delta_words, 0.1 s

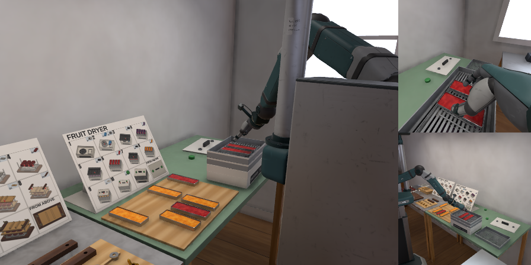R 182 355 1262, -56 79 24, 41 1 91, 34, tips 15 13 124, 15 81 126, 6 43 74. Base. Camera 548, 1 26 97, 100 -2 0

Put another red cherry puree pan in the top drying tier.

R up 4 tipaway 0 close 1t500499500i500500500m500500500 B500500500
